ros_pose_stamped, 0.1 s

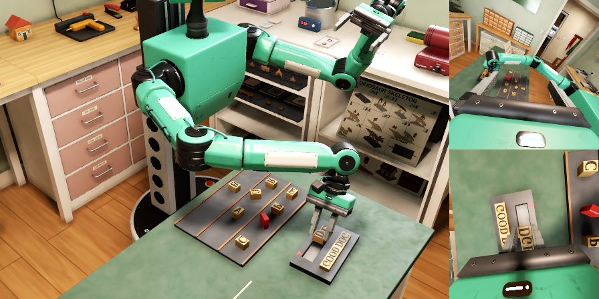R 751 -301 55, 3 -40 -92, -100 -9 0, 29. L 582 94 425, -3 -98 -22, -97 -3 25, 110. Base. Camera 1127 -1151 959, -52 63 -58, 77 64 0
right_pose: {position: {x: 0.7506, y: -0.3011, z: 0.0548}, orientation: {x: 0.723, y: -0.660, z: 0.149, w: 0.138}}
right_gripper: {position: 0.0290}
left_pose: {position: {x: 0.5820, y: 0.0938, z: 0.4254}, orientation: {x: 0.611, y: -0.485, z: 0.376, w: 0.501}}
left_gripper: {position: 0.1100}
base: {forward: 0.0000, left: 0.0000, turn_left: 0.000}

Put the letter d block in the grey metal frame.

right_pose: {position: {x: 0.7509, y: -0.3007, z: 0.0447}, orientation: {x: 0.723, y: -0.660, z: 0.149, w: 0.137}}
right_gripper: {position: 0.0190}
left_pose: {position: {x: 0.5818, y: 0.0938, z: 0.4256}, orientation: {x: 0.611, y: -0.485, z: 0.376, w: 0.500}}
